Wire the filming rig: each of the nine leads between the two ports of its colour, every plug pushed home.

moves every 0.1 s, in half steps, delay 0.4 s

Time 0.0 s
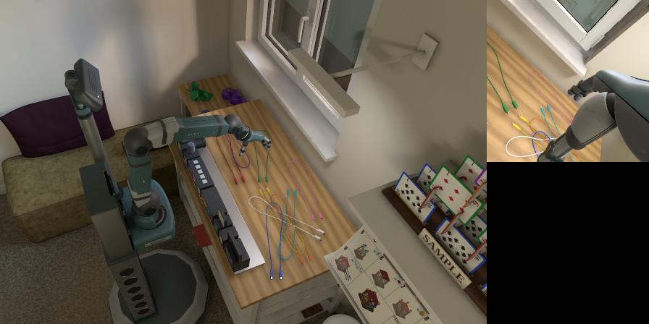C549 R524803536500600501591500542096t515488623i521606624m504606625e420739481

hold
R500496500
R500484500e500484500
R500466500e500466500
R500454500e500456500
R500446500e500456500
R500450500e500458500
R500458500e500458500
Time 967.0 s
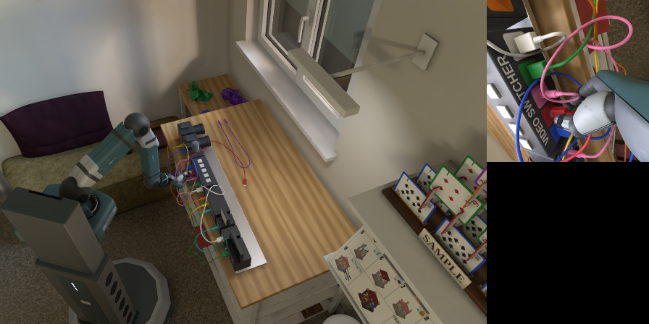C549 R447879563563500578510599492000t519542623i517562626m507545563e407762526

R512496508502500499500
hold
hold
R514496507499498496500
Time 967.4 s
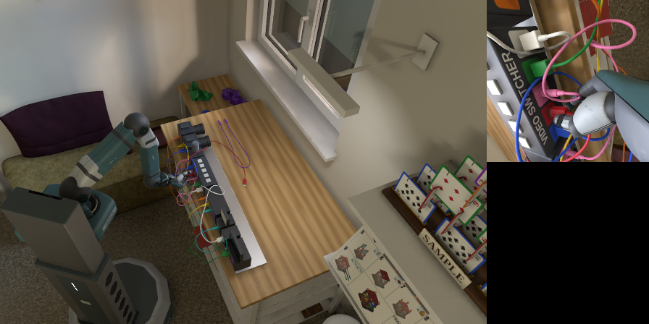C549 R447879563560501580513598488000t519541623i517561626m507545563e407762526

R514496507498496494500
R515496508
R515496508500498497500
R516496510
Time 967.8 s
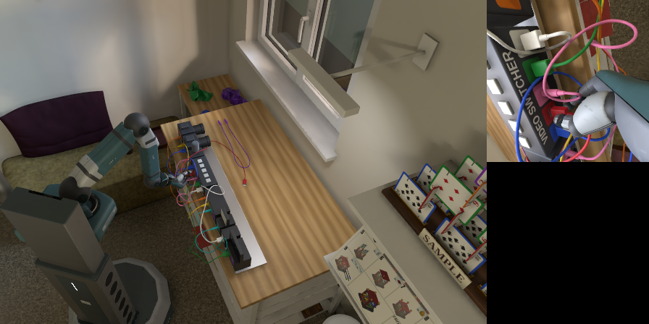C549 R447879563560502580513598488000t519541623i517561626m507545563e407762525

R518496511503500497500
hold
hold
hold
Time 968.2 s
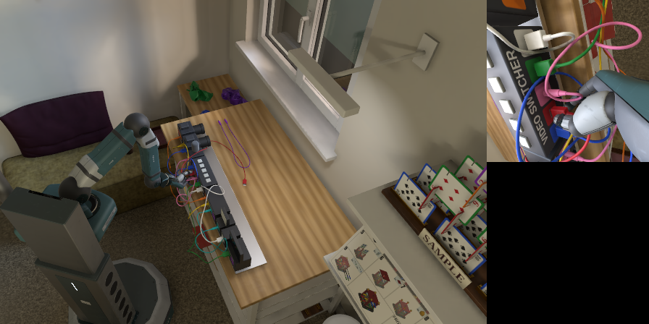C549 R447879563559502581515598486000t520541623i517561625m507545563e408762525

hold
R518496511
R518496511502502499500
R518496511
hold
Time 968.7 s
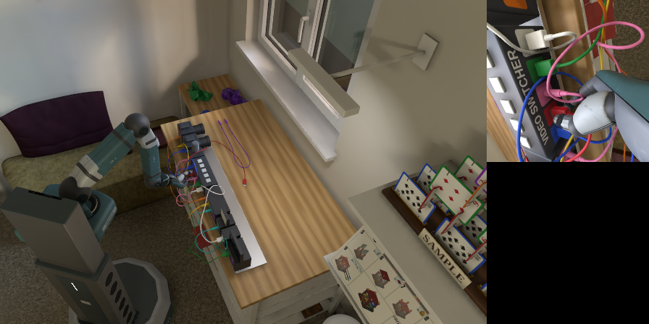C549 R448879563559502581516598487000t520541623i517561625m507545563e408762525

hold
hold
R509496508502500499500t493488501i498502500m500496511
R505496506t492485501m499496514
R501500502501502504500t492484501i498502500m499498513
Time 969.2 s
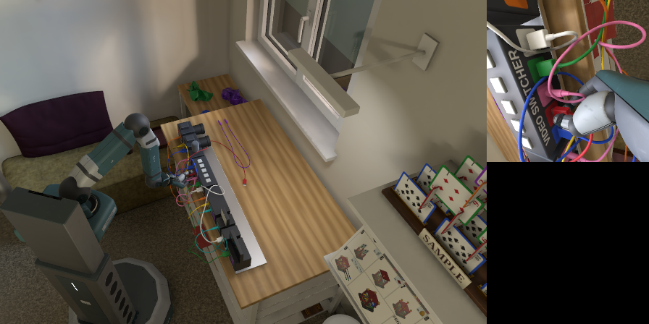C549 R448879564559502581515598487000t520541623i517561625m507545563e408762525

R493504495501506510500t497493501
R491506492501508513500t501501501m500502503
R492506494501508513500t502504500i500499500m500502498
R496502495
R499500498500502503500
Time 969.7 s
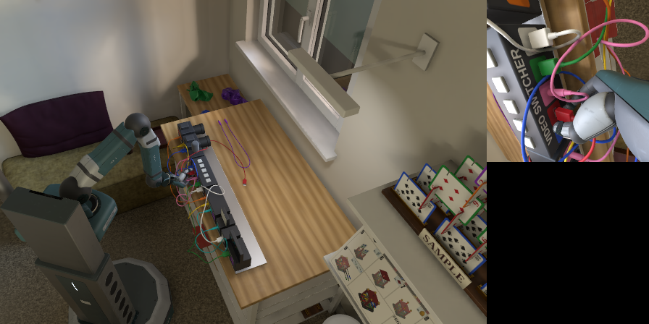C549 R449879564560502580514598487008t514529624i515564626m506541575e408761525

Rm500500499
R500500500
hold
hold
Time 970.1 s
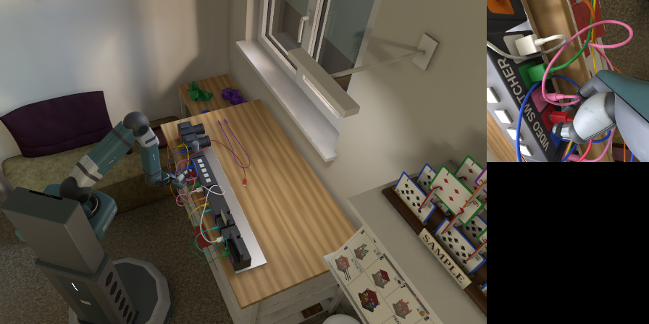C549 R448880563563506577505599487008t514530625i515563626m506543575e407760525

Rt501504500i501494500
hold
Rt501504500i501494500
Rt500504500i501494500
Rt500507498i501491497m500500499
Rt503525490i505473488m500500497
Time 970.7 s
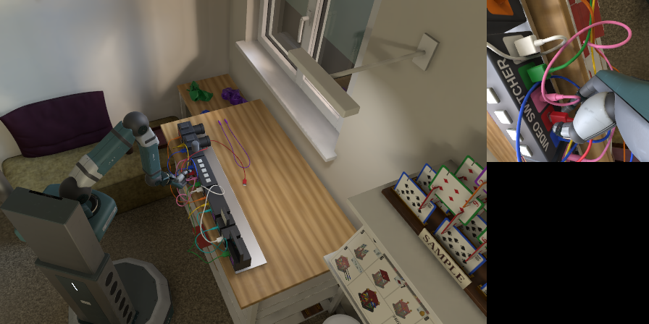C549 R447880562563507577505599487007t515531624i515563626m506543575e407760525

Rt506541478i509459474
Rt506544474i510457470m500500497
Rm500500497
Rm500500497
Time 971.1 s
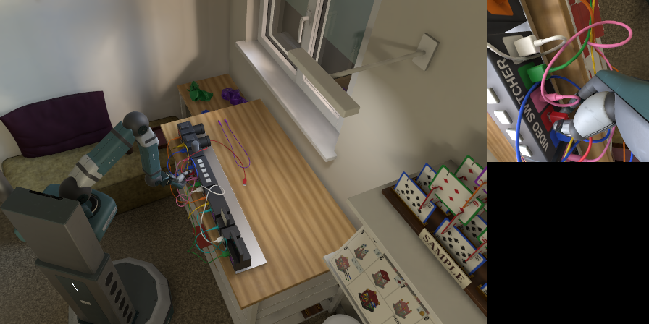C549 R447880562563507577505599487001t515534625i516557626m506543574e407760525

Rm500500497
Ri510456470m500500497
hold
Rt508542475i508461475m500500498
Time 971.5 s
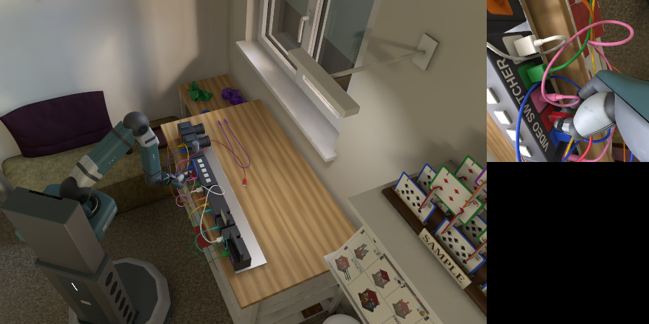C549 R447880563563507577505599487000t515537624i516556626m506544571e407760525

Rt509541475
hold
hold
hold
Rt508541475
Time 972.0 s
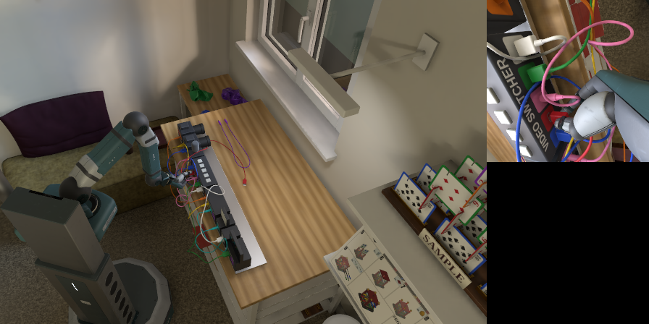C549 R447880562563507577505599487000t515538624i516556626m506544567e407760525

hold
hold
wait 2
R503500500
R507500502
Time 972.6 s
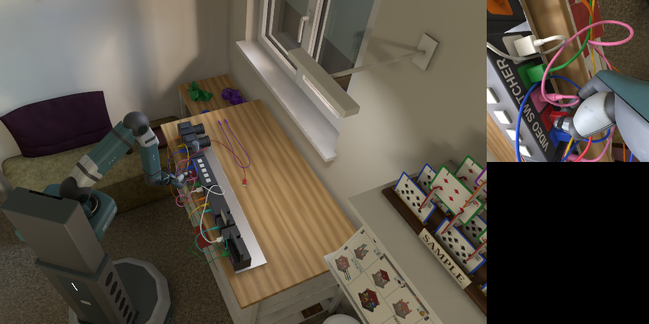C549 R447880562563507577505599487000t517538624i517556626m506544566e407760525

R510500502
R511498504500502500500
R514498504
R515498505
R517498507
R518498508
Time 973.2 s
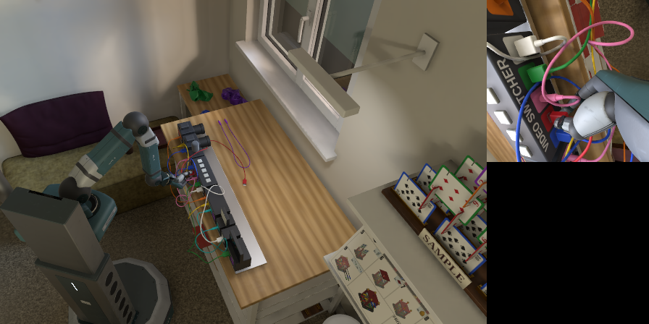C549 R448880562563507577505599487000t516538624i516556626m506544566e407760525

R518498508
hold
hold
hold
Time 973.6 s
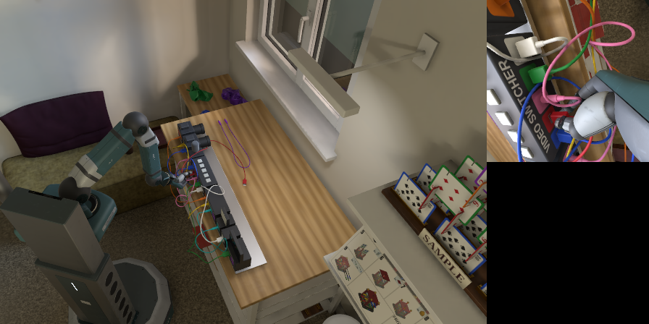C549 R448880562564508577504599487000t516538623i516557626m506544566e407760524

R516496510500502500500
R518494508498502501500
R518492508498500501500
R516492510497500503500
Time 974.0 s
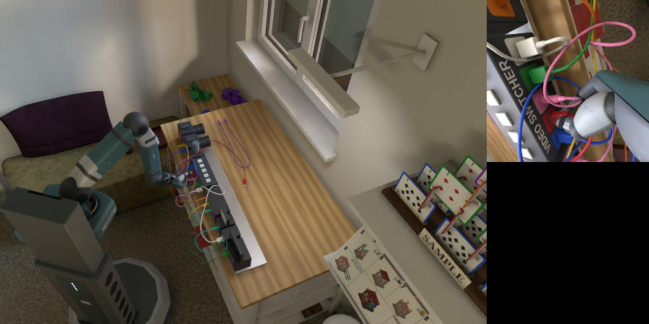C549 R448880562564508577504599486000t515540623i516558626m506544566e407760524

R518492511
R519492510498502501500
hold
hold
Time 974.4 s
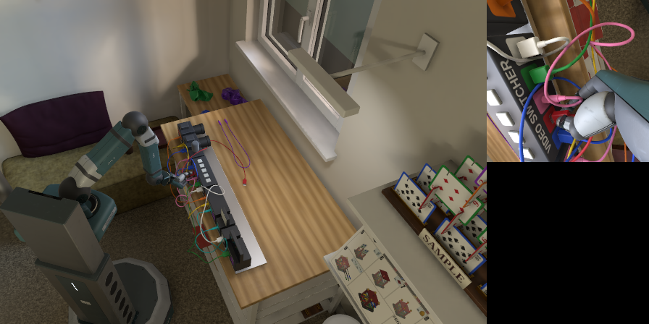C549 R448880562564510577503599485000t515541622i516559626m506544566e407758524

hold
R515494508
R511492506502500499500
R508492506
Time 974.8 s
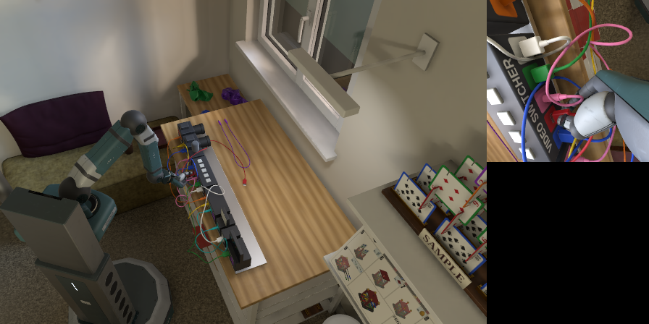C549 R449879562563513576500598483000t515543622i516561627m506544566e406757523

R507494505
R505494503
hold
R508494503
hold
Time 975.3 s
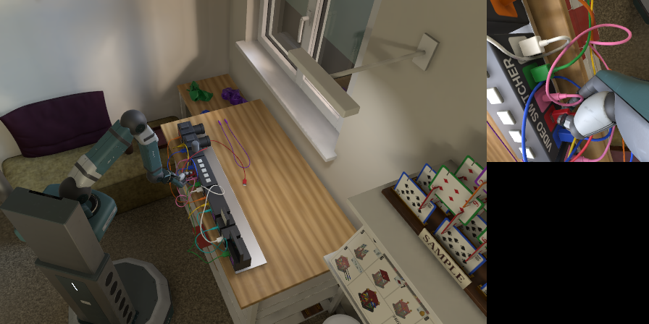C549 R448879562563514576500598483000t515544621i516562627m506544566e406756523

Rt510535477
Rt511535477
Rt512535477
Rt512535477
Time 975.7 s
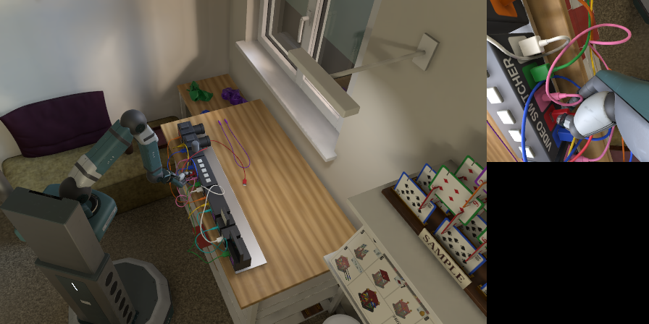C549 R448879562563514576500598483000t516543622i516562627m506544566e405756523

Rt512535477
Rt512535477
hold
hold
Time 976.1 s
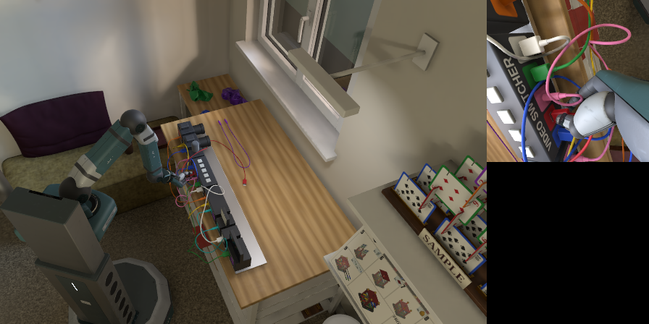C549 R448879562563514576500598483000t517543622i516561627m506544566e405756523

hold
hold
R507494505498500501500
R508494506495500504500
R511494506495500507500
